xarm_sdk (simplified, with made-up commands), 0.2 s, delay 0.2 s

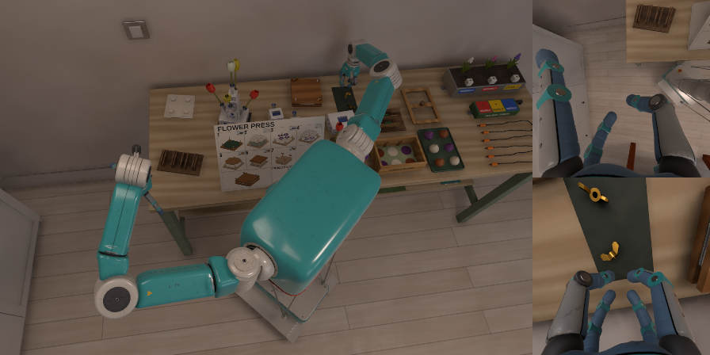R 299 -761 52, 0 1 -100, 98 -18 0, 28, tips 0 -21 123, 20 0 123, 0 21 123, -21 0 123. L 423 299 411, 33 0 -94, -1 -100 0, 24, tips 0 19 123, 94 0 110, 0 -18 123, -96 0 108. Base. Camera -118 429 1390, 26 -37 -89, -77 -64 4
right.set_servo_cartesian([299.1, -761.0, 51.9, -179.7, -0.2, 79.4])
right.set_gripper_position(189)
right.move_thumb(0.0, -20.8, 123.0)
right.move_index(20.3, 0.0, 123.3)
right.move_middle(0.0, 20.6, 123.3)
right.move_ring(-20.5, 0.0, 123.3)
left.set_servo_cartesian([423.4, 298.7, 410.9, -179.8, -19.2, -0.7])
left.set_gripper_position(159)
left.move_thumb(0.0, 18.7, 122.7)
left.move_index(94.5, 0.0, 110.2)
left.move_middle(0.0, -18.3, 122.9)
left.move_ring(-96.4, 0.0, 108.4)
base.move(0.0, 0.0, 0.0)

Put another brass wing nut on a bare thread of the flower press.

right.set_servo_cartesian([286.5, -754.7, 55.0, -179.8, -0.4, 121.7])
right.move_thumb(0.0, -20.8, 123.1)
right.move_index(20.4, 0.0, 123.3)
right.move_middle(0.0, 20.7, 123.3)
right.move_ring(-20.6, 0.0, 123.3)
left.set_servo_cartesian([423.5, 298.6, 410.8, -179.8, -19.2, -0.7])
left.move_thumb(0.0, 18.1, 122.6)
left.move_index(96.6, 0.0, 108.1)
left.move_middle(0.0, -18.8, 122.9)
left.move_ring(-96.5, 0.0, 108.6)
base.move(-0.1, 0.0, 0.0)
